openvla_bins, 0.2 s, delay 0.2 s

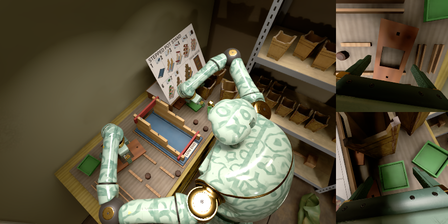R 173 -74 1104, 39 20 90, 70 57 -43, 110. L -228 211 917, 3 57 82, -63 -62 46, 110. Base. Camera 1739, -3 -57 -82

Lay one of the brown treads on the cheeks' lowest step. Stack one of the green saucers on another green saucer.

133 131 140 128 128 128 254 129 135 137 128 128 128 255 128 128 128
